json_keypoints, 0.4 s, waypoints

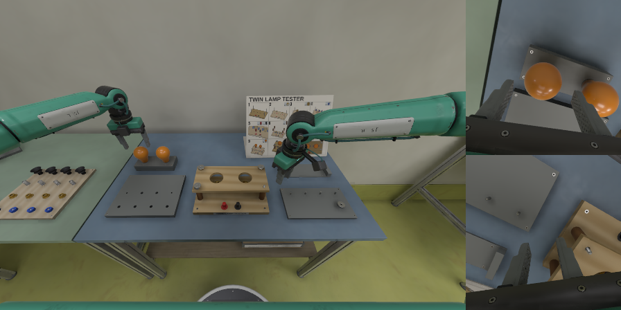R 496 -179 120, 0 1 -100, -62 78 1, 35. L 668 419 130, -1 0 -100, 17 -99 0, 79. Base. Head 0 42. Camera 139 1 553, 74 0 -67, 0 -100 0
{"right": {"points": [496.0, -180.1, 239.6, 512.7, -200.7, 119.4, 478.5, -157.9, 119.8]}, "left": {"points": [668.9, 419.3, 249.5, 676.6, 370.2, 129.6, 660.1, 467.7, 129.4]}, "base": [0.0, 0.0, 0.000], "head": [0.001, 0.735]}

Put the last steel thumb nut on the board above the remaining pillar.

{"right": {"points": [476.5, -279.6, 219.6, 502.7, -289.8, 99.4, 448.8, -268.8, 99.8]}, "left": {"points": [668.5, 418.4, 249.5, 676.6, 369.9, 129.4, 659.9, 467.4, 129.6]}, "head": [-0.002, 0.734]}
